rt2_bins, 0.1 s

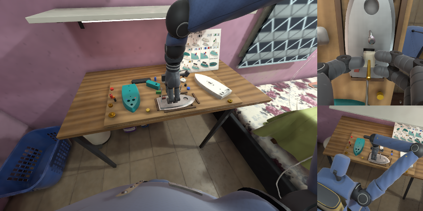R 566 -44 63, -1 -1 -100, -97 -24 1, 16, tips 0 -22 159, 15 17 161, -15 17 160. Base. Head 3 48. Camera 134 0 479, 67 3 -74, 5 -100 0

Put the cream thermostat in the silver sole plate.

0 128 128 125 127 126 129 253 128 128 128 128 128 128 128 128 128 128 128 128 128 128
